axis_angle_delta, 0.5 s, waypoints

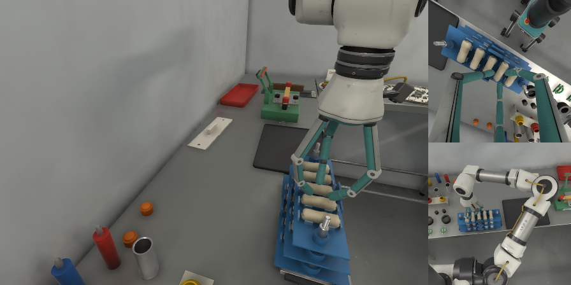R 434 -80 139, 1 -2 -100, -8 100 -2, 29, tips 0 -21 200, 18 11 199, -18 11 199. Base. Camera 488 263 414, 35 -78 -52, -92 -40 -2

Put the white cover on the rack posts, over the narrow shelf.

position: 10.3 -12.8 5.9; rotation: 0.00 0.01 1.00 35.3; gripper: 3.1; thumb: 0.0 0.0 0.0; index: 0.1 0.0 0.0; middle: -0.2 0.1 0.1
base: 0.0 0.0 0.0
